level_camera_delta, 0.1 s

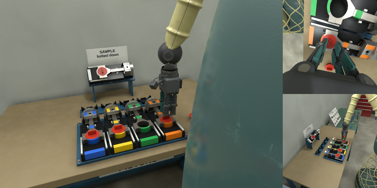R 95 370 655, -1 100 1, -26 -1 97, 24. Base. Camera 473, -1 41 91, 100 4 0

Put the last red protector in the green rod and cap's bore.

R528497522499528500510 B500500500
